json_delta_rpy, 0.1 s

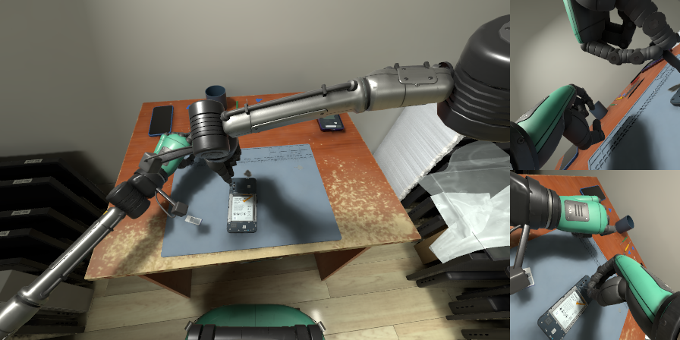R 441 67 847, -10 -23 -97, 93 32 -17, 0, tips 15 36 125, 21 47 122, 4 52 123, -9 33 67, -19 34 62. L 555 162 822, 74 -24 -63, -53 37 -76, 11, tips 17 -29 106, 18 -65 108, 7 -44 74, -10 -40 66, -21 -39 60. Base. Head 0 44. Camera 149 0 1257, 60 0 -80, 0 -100 0

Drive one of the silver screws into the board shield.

{"right": {"position": {"x": -0.4, "y": 0.5, "z": 0.3}}, "left": {"grip": 0.12}}
